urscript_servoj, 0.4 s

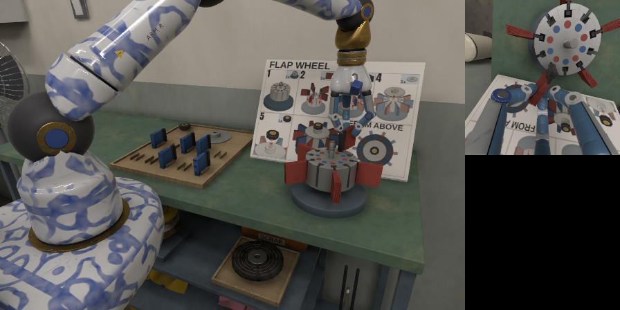R joints 31 47 -11 63 4 70 -115, 524 -364 140, -3 -6 -100, 26 96 -6, 6, tips 0 -18 147, 6 4 145, -7 4 145. Torso joints 501. Base. Camera -208 -443 411, 80 42 -43, 45 -89 -5
servoj([0.5404, 0.8260, -0.1873, 1.0925, 0.0770, 1.2248, -2.0026])
rq_move(244)
set_thumb([0.000, -0.018, 0.147])
set_index([0.006, 0.004, 0.145])
set_middle([-0.007, 0.004, 0.145])
set_torso([0.501])
set_base([0.000, 0.000, 0.0000])

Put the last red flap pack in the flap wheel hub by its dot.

servoj([0.5458, 0.8317, -0.1860, 1.0988, 0.0780, 1.2126, -2.0077])
rq_move(255)
set_thumb([0.001, -0.001, 0.138])
set_index([0.000, -0.008, 0.138])
set_middle([-0.005, -0.005, 0.141])
set_base([0.000, 0.000, 0.0001])
